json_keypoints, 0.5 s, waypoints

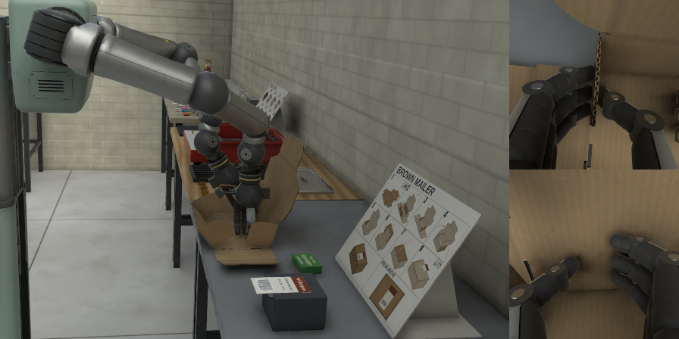R 549 -32 820, 0 0 -100, -2 100 0, 33, tips 0 -25 144, 23 25 146, 0 25 145, -23 25 146. L 564 120 847, 52 0 -85, 1 -100 1, 0, tips 0 7 144, 23 -7 146, 0 -7 146, -23 -8 146. Base. Camera 252 -1653 1415, 18 95 -24, 98 -17 5
{"right": {"points": [549.4, -31.8, 939.8, 549.9, -58.5, 819.8, 549.1, -5.4, 819.7], "thumb": [0.0, -25.4, 143.7], "index": [23.0, 24.6, 145.5], "middle": [0.0, 25.3, 145.4], "ring": [-23.0, 24.8, 145.5]}, "left": {"points": [502.2, 119.8, 949.6, 564.6, 109.9, 847.1, 564.3, 129.9, 846.9], "thumb": [0.0, 7.2, 144.2], "index": [23.0, -6.5, 146.0], "middle": [0.0, -7.1, 146.3], "ring": [-23.0, -7.7, 146.3]}, "base": [0.0, 0.0, 0.000]}

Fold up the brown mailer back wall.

{"right": {"points": [551.7, -30.3, 940.1, 552.1, -59.9, 820.1, 551.2, -0.7, 820.1], "thumb": [0.0, -29.1, 145.0], "index": [23.0, 27.8, 147.0], "middle": [0.0, 27.7, 146.3], "ring": [-23.0, 27.6, 146.6]}, "left": {"points": [502.2, 118.8, 942.4, 561.8, 108.6, 838.3, 561.7, 128.6, 838.2], "thumb": [0.0, -19.4, 127.5], "index": [23.0, 10.5, 139.0], "middle": [0.0, 7.3, 139.8], "ring": [-23.0, 6.2, 139.8]}, "base": [0.1, 0.0, 0.000]}
